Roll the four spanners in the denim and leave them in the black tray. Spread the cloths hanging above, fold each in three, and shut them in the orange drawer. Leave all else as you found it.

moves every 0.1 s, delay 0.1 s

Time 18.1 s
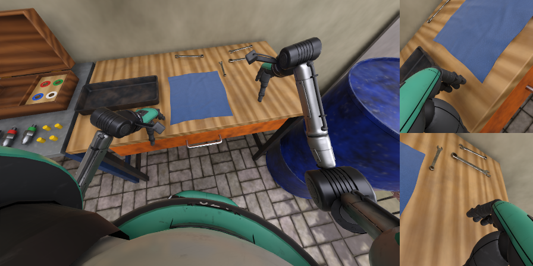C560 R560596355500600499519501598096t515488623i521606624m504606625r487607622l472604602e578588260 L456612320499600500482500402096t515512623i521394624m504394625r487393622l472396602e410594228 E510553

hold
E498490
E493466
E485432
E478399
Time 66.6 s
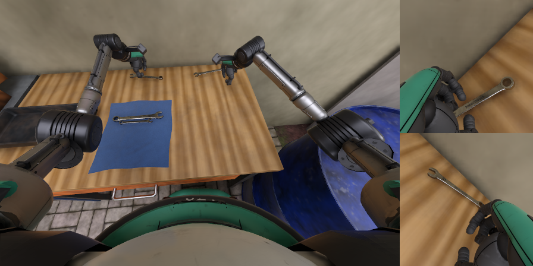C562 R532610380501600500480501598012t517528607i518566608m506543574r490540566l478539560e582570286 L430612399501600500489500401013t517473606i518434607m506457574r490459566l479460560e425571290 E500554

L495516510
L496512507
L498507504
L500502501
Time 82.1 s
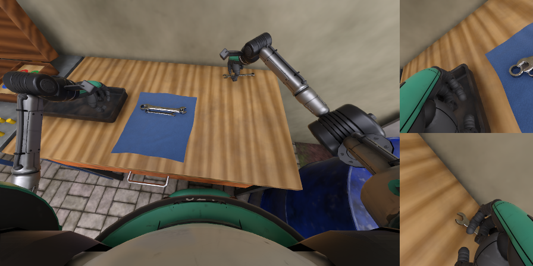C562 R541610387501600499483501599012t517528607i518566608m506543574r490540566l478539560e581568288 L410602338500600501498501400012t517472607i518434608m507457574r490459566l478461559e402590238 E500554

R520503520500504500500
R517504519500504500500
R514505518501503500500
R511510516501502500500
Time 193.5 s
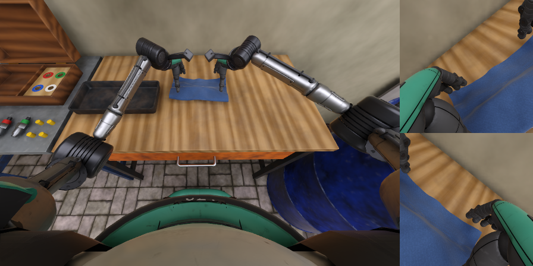C562 R522604373489599504489495599096t515491624i521603625m504604625r487604621l473600604e590561287 L479603374512599504485506401096t515510624i521398625m504397626r487397621l472398603e427583280 E500554

R498505486 L504505489
R499506489499500502500 L502505492499501498500
R499506493 L501506494
R499508496 L500509497
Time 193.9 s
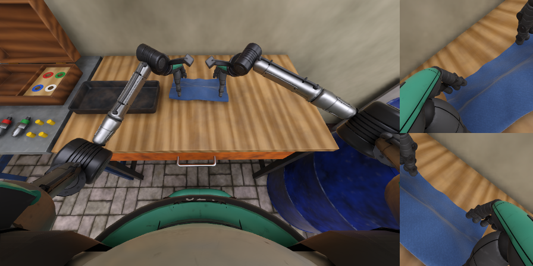C562 R521606368486599503488495599096t515491624i521603625m504604625r487604621l473600604e593562284 L480605370514599503485505401096t515510624i521398625m504397626r487397621l472398603e426585277 E500554

R500510498500499500500 L501511498
R500510499 L500511499
R500508500 L500508500
R500505500 L500504500
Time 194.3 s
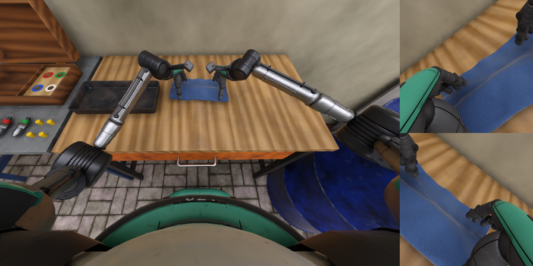C562 R521610367486599503487495599096t515491624i521603625m504604625r487604621l473600604e594563283 L481609369515599502485505401096t515510624i521398625m504397626r487397621l472398603e426587275 E500554

hold
hold
hold
R500502500 L500502500
R500504500 L500505501
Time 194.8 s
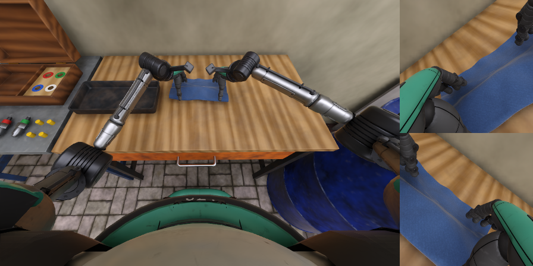C562 R521611367486599503487495599096t515491624i521603625m504604625r487604621l473600604e594564283 L481610369515599503485505401096t515510624i521398625m504397626r487397621l472398603e426587275 E500554

R500508500 L500508501
R500510500499500500500 L500510502
R500512501 L501512502499500500500
R500511501 L501512502
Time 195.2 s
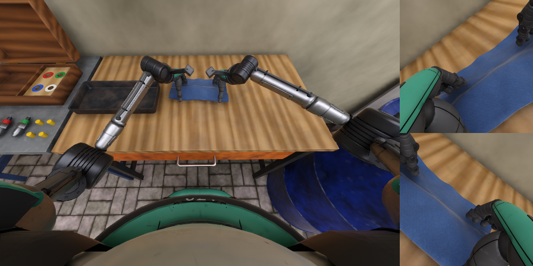C562 R521615367486599502487496599096t515491624i521603625m504604625r487604621l473600604e593565283 L481614370514599502485505401096t515510624i521398625m504397626r487397621l472398603e426587274 E500554

R500509500 L500509502
R500505500500501500500 L500506501
R499502500
hold
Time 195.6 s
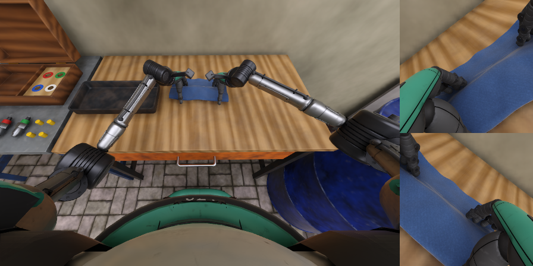C562 R521618368486599502488496599096t515491624i521603625m504604625r487604621l473600604e592566283 L481617371515599502485504401096t515510624i521398625m504397626r487397621l472398603e427588274 E500554

R500500500
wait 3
L500500500
R500501500 L500501500
L500501500
R500502499 L500502500
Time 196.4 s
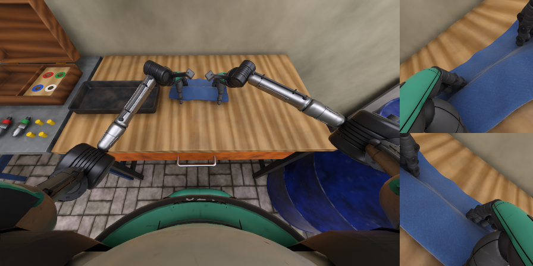C562 R521618368486599502488496599096t515491624i521603625m504604625r487604621l473600604e592567283 L481617371514599502485504401096t515510624i521398625m504397626r487397621l472398603e427588274 E500554

hold
R500502500 L500502499
hold
R499502500 L500502500
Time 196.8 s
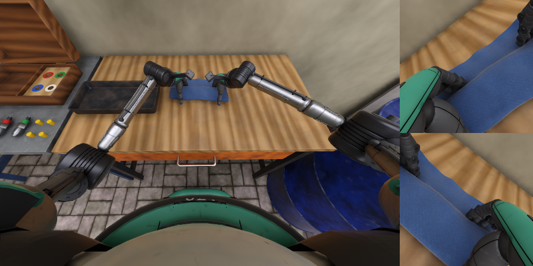C562 R521619368486599502488496599096t515491624i521603625m504604625r487604621l473600604e592567283 L481618371515599502485504401096t515510624i521398625m504397625r487397621l472398603e427588274 E500554

hold
hold
Rm500499500 Lm499500500
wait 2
Rt500503501i500498500r500496500l500499500 Lt500498501i500501500r500503500l500502501
Rt500507502i500497501m500498500r500494500l500498501 Lt500494501m500502500r500505500l500504502
Rt500513503i500495502m500497501 Lt500485503i500505501m500505500
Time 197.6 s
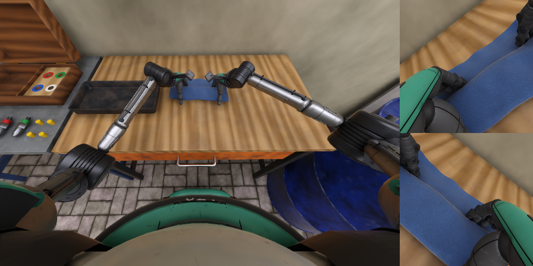C562 R521619368486599502488496599096t515490624i521602625m504604625r487603621l473599605e591567283 L481618371515599502485504401096t515510624i521399626m504396625r487397621l472398604e427588274 E500554

Rt501517503i500493502m500495501 Lt500477504i500507502m500508501r500503500l500502501
Ll500502501
Rt500513502i499496501 Lt500488501r500502500
R501503501t501518501i499493501m500496500r500499500l499501500 Lt501486500i500504500m500503500
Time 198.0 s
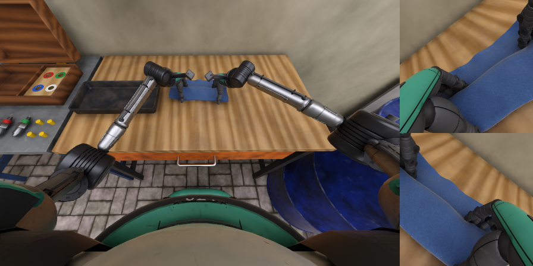C561 R521619368486599501488497599083t515500626i521596627m504599626r487598621l473597606e591567283 L481618371515599502485504401074t515494627i521408628m504404626r488402621l472402606e427588275 E500554

Rt501519501i499492501 Lr500502500
Rr500499500 L500503501t501487500i500504500m500503500r500502500l500502501
R501503502t500514500i500495500m500498500r500498500l500499501 Lt500489499i500504500m500503500r500503500
Rt500513499i500495500 L500503501t500490499l501502501
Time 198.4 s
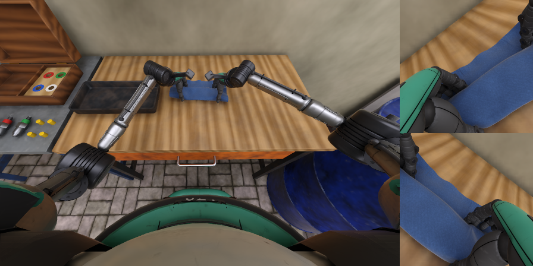C561 R521618368486599501488497599070t515509627i521591628m504596626r487597621l472597606e591567283 L481617371514599501485503401064t515488627i521411628m504407626r488404621l472403606e427588275 E500554

R501503501m500498500 Lt500491498i500504499m500502499r500502500l501502501
R501502501t500512499i500495500m500497500r500499500 L500502501t501491498i500504499m500503499r500503500l500503501
Rt500512499i500494500m500496500r500498500l499500500 Lt501491498i499506499m500503500r500504500l500503501
Rl500499500 Lt502483495i499516497m500513499r500508500l500507501
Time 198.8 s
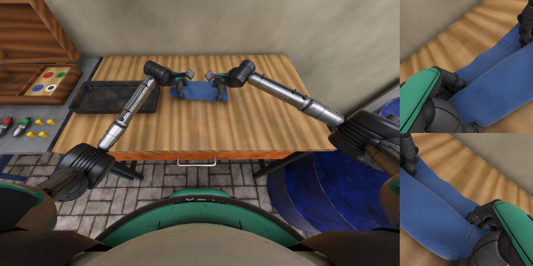C561 R521618368486599501488497599067t515511627i521590627m504596626r487595621l472594607e592567283 L481617371514599501485503401056t515482626i521413627m504410625r488407621l473407608e427588275 E500554

Rt500511499i500495500m499495500r500498500 Lt501491497i500512498r500512500l500511501
Rt501512498i500495499m499494499r500497500 L500501500t500497499i500509499m500510500r500514500l500513501
R501502500500500500500i500495499l499502499 Li500506500m500507500r500513500l500512500
Rt500513497i500493499m500493499r500495501l499501500 L499501500t499502501i500504500
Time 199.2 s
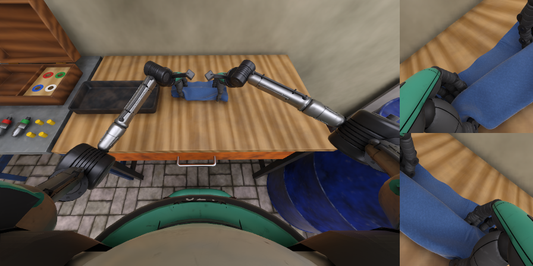C562 R521618368486599502488497599063t516514626i521587627m505595626r487594621l473590609e592567283 L481618371515599502484504401037t516474623i521423625m504421625r488421621l472419609e427588274 E500554

Rt500516497i500489499m500489500r500491501l499497500 L500502500r500506500l500505500
Rt500517497i500489499m500488500r500489500l500495500 Lt500502500m500504500l500503500
Rt500513498i500491499r500497500l500494500 Lr500503500
R501503500t500511498i500491499m499489499r500498500l500493500 Lt500502500m500502500r500501500
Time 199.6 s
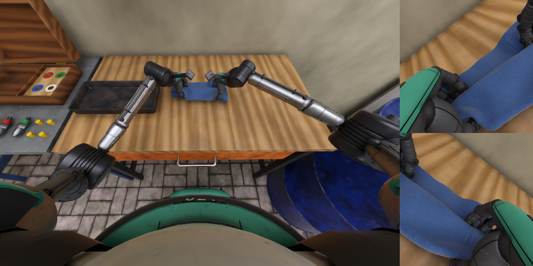C562 R521618368486599502487497599049t516520624i521580626m505588625r487588622l473586609e592567283 L481618371515599502485504401036t515476624i521425625m504425625r488429621l472428609e427588274 E500554

Rt499503499m499491499r500498500l500491500 Lt500505500i500497500m500498500r500496501l500495501
Rt499500500i500496500r500499500 Lt500510500i500493500m500494500r500489500l501492500
Rt499498500m500495500r500499500l500495500 Lt500511500i500492500m500492500r500488500l500489500
Rt499498500r500499500l500497500 Lt500510501m499493500
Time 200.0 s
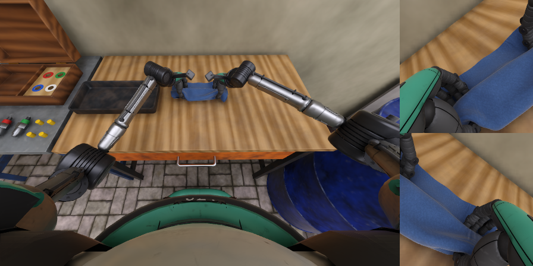C562 R521619368486599502488496599037t516526623i521575625m504580625r487585621l473576609e592567283 L481618371515599502485504401043t515480624i521423625m504423625r488425622l473424610e427588274 E500554

R500502500t499498500i500499500r500499500 Lt499508501m499495500l500495500
Rt499499500 Lt499507500
Rt499499500 Lt499506500m500501500
Ri500501500 Lt499500500i500503500m500504500r500503500l500503500
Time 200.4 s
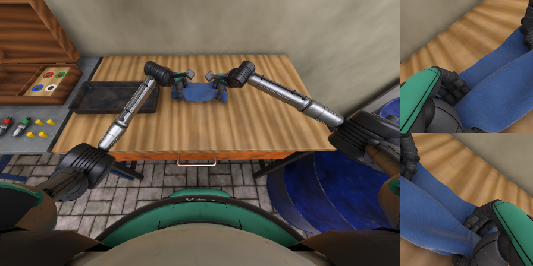C562 R521619368486599502488496599039t516522624i521574625m504578625r487585622l472573609e592567283 L481618371514599502485504401056t515487624i521418625m504416625r488417622l473415610e427588274 E500554

Rt499496501i500502500m500499500r500498500l500503500 Lt500492500m500501500r500505500l500505500
Rt499494501i500504500m500501500r500496500l500507500 Lt501484499i500507500m500502500
Rt499493500i500504500r500496500l500508500 L500502500t501477497i499509499m500504500
Rt500493500r500497500 Lt501483497r500503500l500503500
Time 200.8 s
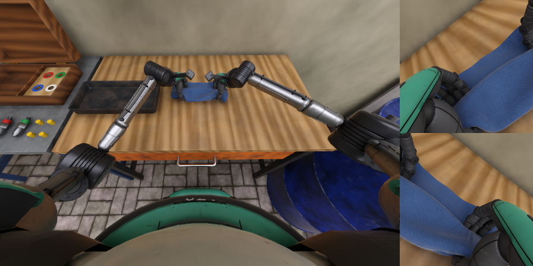C562 R521619368486599502488496599043t515520624i521577625m504579625r487583622l472577609e592567283 L481618371514599501485504401049t515483624i521422625m504418625r488422622l473420610e428588275 E500554

Rt500493500 Lt500493499i500505500m500505500r500505500l500505500
Rt499494501m500500501 Lt500500501m500505500r500506500l500506500
Rt499494501 Lt499502501i500503500m500504500r500505500
Rm499500501 Lt500502500r500504500l500504500
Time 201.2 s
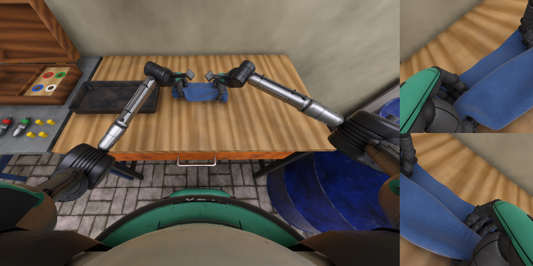C562 R521619368486599502488497599049t515516624i521579625m504579625r487580622l472582609e591567283 L481618371514599502485504401032t516471623i521426625m504422625r488427622l473425610e427588274 E500554

Lt500501500m500503500r500503500
Lt500501500m500502500
Lt500501500i500501500
Rt500503500i500496500m500495500r500496500l500496500 Lt500498500i500503500m500502500
R500502499t500505500i500495500m500494500r500495500l500495500 Lt501490498i500506499m500504500
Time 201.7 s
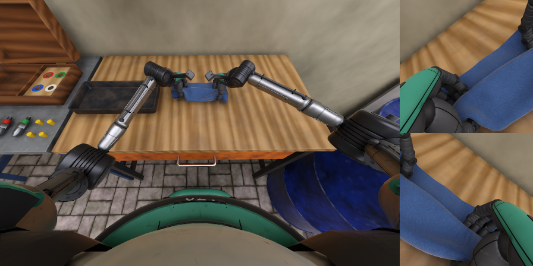C562 R521619368486599501488497599051t515514625i521579625m504579626r487580622l472582609e591567283 L481618371514599502485504401034t515475624i521427625m504424625r488430622l472429610e427588274 E500554

Ri500495500r500495500l500495500 Lt501482495i500510498m500506499
Rt500505500i500495500m500494499r500495500l500495500 Lt501481494i500511497m500507499r500502500l500501500
R501502500t500505500i500495500m500494499r500495500l500495500 Lt501483495i500511498l500502500
Ri500495500m500494500r500495500l500495500 L500502500m500506499r500502500
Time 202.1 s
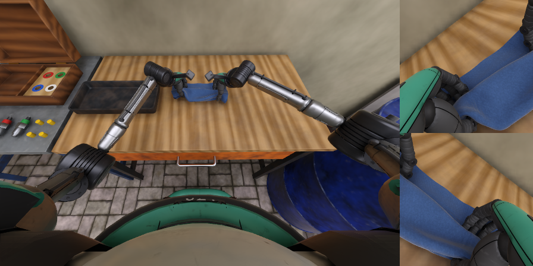C562 R521619368486599502488497599043t515516625i521573625m504574626r487574622l472574609e592567283 L481618371514599502485504401025t516469622i521430625m504427625r488431622l472429610e427588274 E500554

Rt500506500i500495500m500495500r500495500l500495500 Li499512498m500506499
R500501501t500507500i500495500m500494500r500495500l500495500 Lt501483495m500507499r500502500l500502500
Ri500494500m500494500r500494500l500495500 Li499513497r500503500
R500502500t499503499i500494499m500493499r500494500l500495500 Lm500508498
